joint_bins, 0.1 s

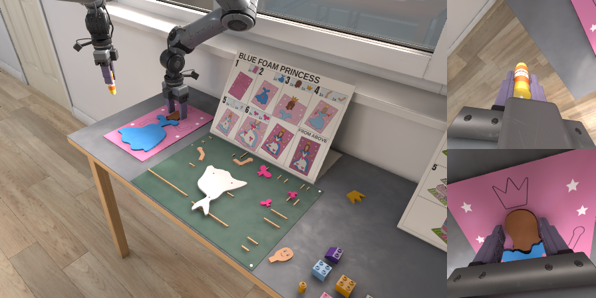R joints 47 14 -99 76 -58 -35 -13, 334 -45 729, 0 0 -100, -38 -93 0, 60. L joints 61 48 -107 109 -58 -30 75, 322 231 829, 0 0 -100, -94 -34 0, 26. Torso joints 534. Base. Camera -641 -607 1391, 75 28 -60, 36 -93 0

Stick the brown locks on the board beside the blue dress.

129 128 129 130 126 127 130 163 128 128 128 128 128 128 128 41 128 128 128 128
